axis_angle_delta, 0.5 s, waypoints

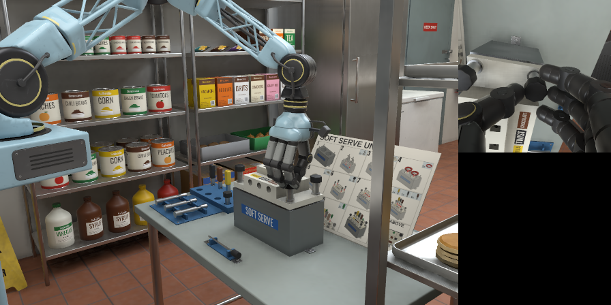R 626 -295 210, -5 4 -100, -100 6 5, 29, tips 0 -25 176, 30 14 176, 0 27 179, -30 14 176. Base. Camera -203 -892 527, 69 68 -23, 70 -72 -3

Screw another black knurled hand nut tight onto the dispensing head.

position: 0.0 -0.1 0.8; rotation: 0.00 0.00 1.00 56.4; gripper: 3.6; thumb: 0.0 -0.4 0.0; index: 0.0 1.2 0.2; middle: 0.0 0.3 0.0; ring: 0.0 1.2 0.2
base: 0.0 0.0 0.0
